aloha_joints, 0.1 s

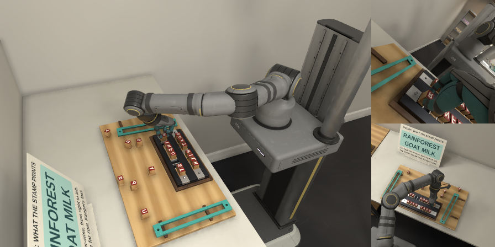R joints -30 79 -75 70 49 106 145, 462 -85 58, 2 -11 -99, -100 3 -2, 6, tips 13 26 104, 13 51 105, 6 37 52. Torso joints 581. Base. Camera 732 646 754, -34 -70 -63, -92 40 5
[-0.526, 1.386, -1.303, 1.217, 0.863, 1.855, 2.539, 0.07, 0.013, 0.026, 0.104, 0.013, 0.051, 0.105, 0.006, 0.037, 0.052, 0.581, 0.000, 0.000, 0.000]

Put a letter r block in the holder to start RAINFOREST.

[-0.408, 1.405, -1.249, 1.082, 0.869, 1.946, 2.514, 0.00, 0.015, 0.037, 0.101, 0.015, 0.041, 0.102, 0.006, 0.037, 0.052, 0.581, 0.000, 0.000, 0.000]
